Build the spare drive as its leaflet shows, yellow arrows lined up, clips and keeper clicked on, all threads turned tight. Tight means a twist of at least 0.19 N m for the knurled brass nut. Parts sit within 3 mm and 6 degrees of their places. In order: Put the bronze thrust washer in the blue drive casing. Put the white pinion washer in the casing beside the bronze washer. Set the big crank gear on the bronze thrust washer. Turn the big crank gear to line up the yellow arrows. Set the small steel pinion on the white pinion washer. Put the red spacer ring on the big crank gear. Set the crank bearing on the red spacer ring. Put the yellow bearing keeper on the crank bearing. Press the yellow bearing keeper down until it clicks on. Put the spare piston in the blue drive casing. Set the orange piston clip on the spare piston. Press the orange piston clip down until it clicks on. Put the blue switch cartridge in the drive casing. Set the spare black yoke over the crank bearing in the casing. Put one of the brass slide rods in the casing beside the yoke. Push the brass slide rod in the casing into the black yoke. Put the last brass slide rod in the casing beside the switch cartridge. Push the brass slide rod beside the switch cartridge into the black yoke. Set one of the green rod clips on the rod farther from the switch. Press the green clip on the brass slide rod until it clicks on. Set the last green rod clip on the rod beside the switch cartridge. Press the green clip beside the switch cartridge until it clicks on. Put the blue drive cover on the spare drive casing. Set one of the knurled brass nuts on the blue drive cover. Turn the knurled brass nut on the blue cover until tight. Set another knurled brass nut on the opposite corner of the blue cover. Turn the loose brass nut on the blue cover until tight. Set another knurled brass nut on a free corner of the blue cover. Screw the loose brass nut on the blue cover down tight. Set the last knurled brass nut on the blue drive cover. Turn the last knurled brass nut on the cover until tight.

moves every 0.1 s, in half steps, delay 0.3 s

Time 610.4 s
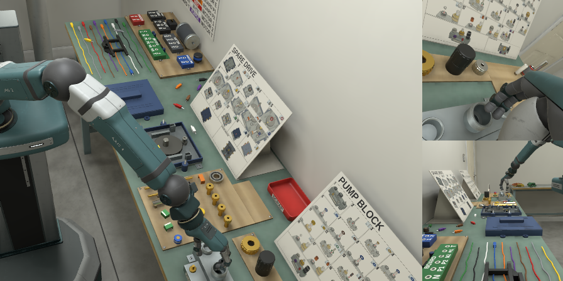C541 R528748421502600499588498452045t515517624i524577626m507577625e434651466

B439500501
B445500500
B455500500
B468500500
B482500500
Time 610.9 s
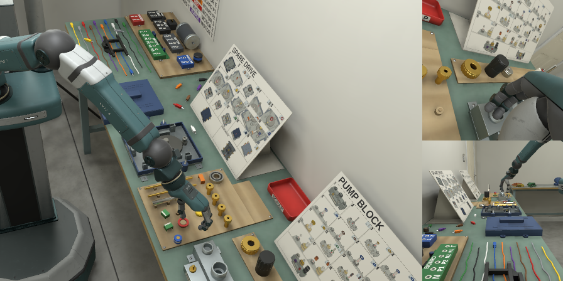C541 R515748453502600499588497452045t515517624i524577626m507577625e420651499

hold
hold
hold
hold
hold
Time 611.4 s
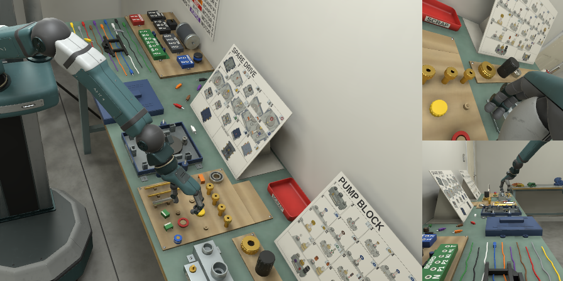C541 R512748461502600499588497452045t515517624i524577626m507577625e416651508

hold
hold
R500508500
R500520500
R500536498
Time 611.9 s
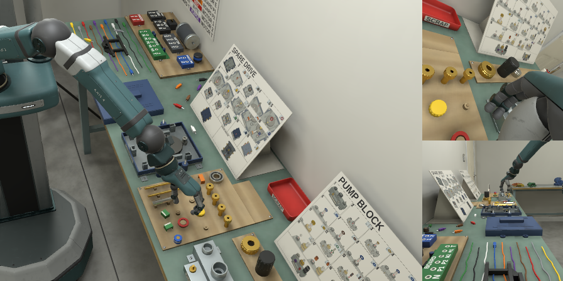C541 R512748461502600499588497452045t515517624i524577626m507577625e416651508

R500546496
R500550496
R500548498500500500500
R500544500
R500536500
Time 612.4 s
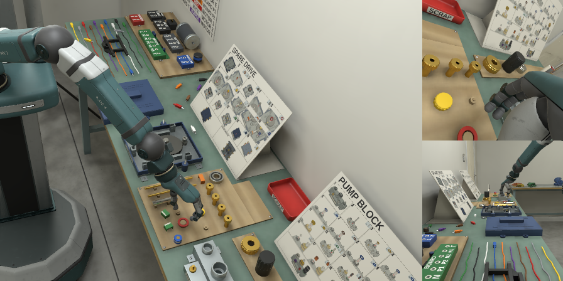C541 R512756460502600499588498452045t515517624i524577626m507577625e418655507

R498530500
R498522498
R500512498
hold
hold
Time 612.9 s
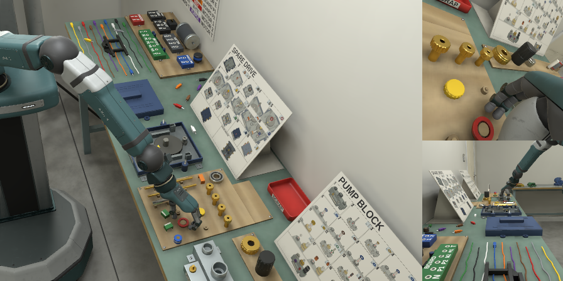C541 R512766460502600499588498452045t515517624i524577626m507577625e421662505

Rt500505500i500494500m500494500
Rm500490500
Rt500505500i500494500m500495500
Rt500504500i500495500m500496500
hold
Rt500503500
